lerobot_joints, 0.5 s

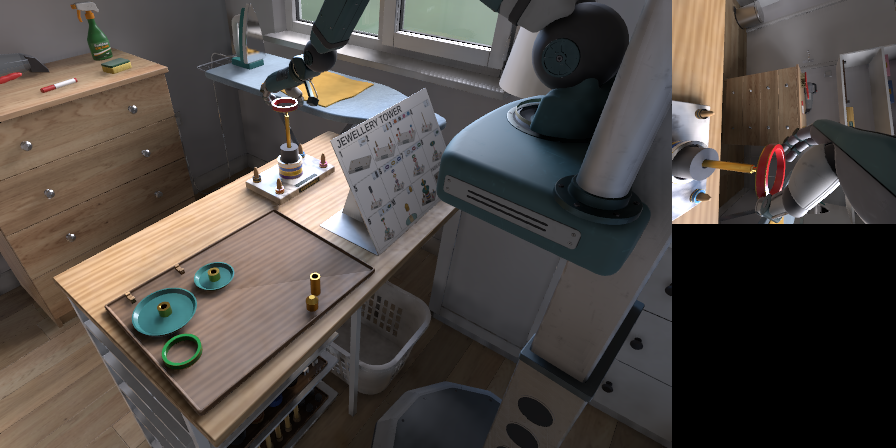R joints 2 58 87 -20 -50, 770 -47 1074, 41 -48 -78, 81 58 7, 65, tips 16 6 125, 24 89 126, 6 84 125. Torso joints 876. Base. Camera -139 668 1534, 56 -56 -61, -71 -71 0
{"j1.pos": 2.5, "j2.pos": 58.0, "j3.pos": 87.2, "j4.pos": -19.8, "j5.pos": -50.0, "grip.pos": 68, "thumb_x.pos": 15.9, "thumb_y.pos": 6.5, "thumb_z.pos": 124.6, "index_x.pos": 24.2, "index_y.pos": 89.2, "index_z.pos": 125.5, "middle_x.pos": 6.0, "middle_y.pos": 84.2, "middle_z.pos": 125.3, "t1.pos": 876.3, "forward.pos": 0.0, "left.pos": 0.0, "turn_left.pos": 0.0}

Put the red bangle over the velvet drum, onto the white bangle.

{"j1.pos": 2.4, "j2.pos": 60.3, "j3.pos": 86.5, "j4.pos": -21.4, "j5.pos": -49.9, "grip.pos": 53, "thumb_x.pos": 17.1, "thumb_y.pos": 15.6, "thumb_z.pos": 124.5, "index_x.pos": 23.4, "index_y.pos": 80.5, "index_z.pos": 125.6, "middle_x.pos": 6.0, "middle_y.pos": 84.0, "middle_z.pos": 125.3, "t1.pos": 876.2, "forward.pos": 0.0, "left.pos": 0.0, "turn_left.pos": 0.0}
